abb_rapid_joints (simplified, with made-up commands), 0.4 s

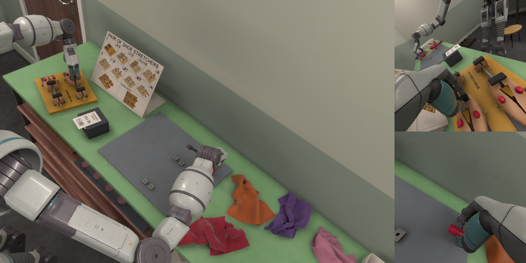R joints 35 62 -8 92 51 -60 24, 703 -623 59, 2 5 -100, 97 -26 0, 16, tips 21 34 153, 34 72 154, 11 70 155. L joints 107 30 -108 41 -44 89 63, 833 295 77, 0 1 -100, 52 85 1, 11, tips 22 -43 153, 34 -75 155, 9 -75 154. Torso joints 483. Base. Camera -210 -835 1303, 64 22 -74, 45 -88 13
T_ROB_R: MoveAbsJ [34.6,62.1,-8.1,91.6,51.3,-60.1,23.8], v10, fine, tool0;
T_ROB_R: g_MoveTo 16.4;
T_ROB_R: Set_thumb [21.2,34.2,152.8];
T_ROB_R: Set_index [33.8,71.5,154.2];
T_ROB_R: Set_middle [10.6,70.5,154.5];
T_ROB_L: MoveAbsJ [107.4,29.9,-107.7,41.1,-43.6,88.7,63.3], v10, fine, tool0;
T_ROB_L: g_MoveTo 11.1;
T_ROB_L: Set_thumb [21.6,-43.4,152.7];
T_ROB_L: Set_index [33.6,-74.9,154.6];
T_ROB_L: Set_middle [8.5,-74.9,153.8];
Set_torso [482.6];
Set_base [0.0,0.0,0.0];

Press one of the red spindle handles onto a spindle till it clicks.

T_ROB_R: MoveAbsJ [35.4,62.1,-8.3,91.6,51.5,-60.8,23.7], v10, fine, tool0;
T_ROB_R: g_MoveTo 1.5;
T_ROB_R: Set_thumb [24.3,63.8,142.9];
T_ROB_R: Set_index [31.2,58.1,149.1];
T_ROB_R: Set_middle [7.9,54.5,146.4];
T_ROB_L: MoveAbsJ [106.8,29.4,-107.8,40.0,-43.6,88.8,62.8], v20, fine, tool0;
T_ROB_L: g_MoveTo 0.3;
T_ROB_L: Set_thumb [24.8,-72.6,140.8];
T_ROB_L: Set_index [31.4,-60.4,149.6];
T_ROB_L: Set_middle [7.7,-61.1,147.9];
